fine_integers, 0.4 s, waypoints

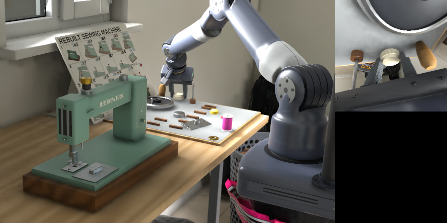R 607 -430 33, 13 -48 -87, 97 26 0, 38. Base. Camera -222 1313 558, 43 -85 -29, -89 -46 4
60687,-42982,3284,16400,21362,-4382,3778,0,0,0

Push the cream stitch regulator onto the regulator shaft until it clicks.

56163,-31367,10533,17282,18640,-2818,2786,5,0,0
